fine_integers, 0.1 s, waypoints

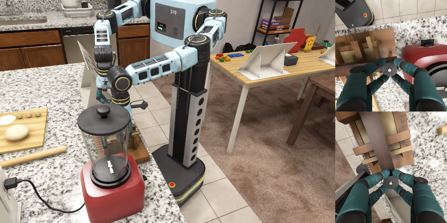R 531 43 162, -1 0 -100, 78 -62 -1, 4, tips 19 -10 130, 19 10 130, -19 13 130, -19 -15 131. L 620 259 163, 0 0 -100, 52 85 0, 14, tips 19 12 130, 19 -19 131, -19 -11 130, -19 9 129. Base. Camera 1022 826 729, -62 -55 -56, -69 73 5
53059,4298,16158,-28282,-13662,200,365,1906,-1006,12967,1857,979,12985,-1857,1305,13007,-1857,-1484,13077,61976,25908,16251,-8456,-30227,50,1411,1860,1176,13040,1857,-1855,13102,-1857,-1120,12981,-1857,863,12928,0,0,0

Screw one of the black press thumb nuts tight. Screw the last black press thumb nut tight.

52980,4252,16172,-31197,-4052,143,87,1898,-746,12871,1857,499,12806,-1857,623,12768,-1857,-534,12726,61785,26208,16289,-17481,-26037,50,0,1853,874,12950,1857,-1061,12872,-1857,-483,12734,-1857,438,12779,1,10,9
